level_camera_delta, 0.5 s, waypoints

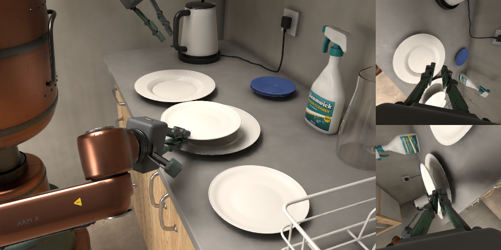R -13 425 675, 45 40 80, -20 92 -35, 4. L -76 310 1129, 58 81 -9, 80 -59 -13, 22. Camera 495, 0 50 86, 100 0 0

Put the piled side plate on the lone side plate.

R556488354502547499496 L500500500
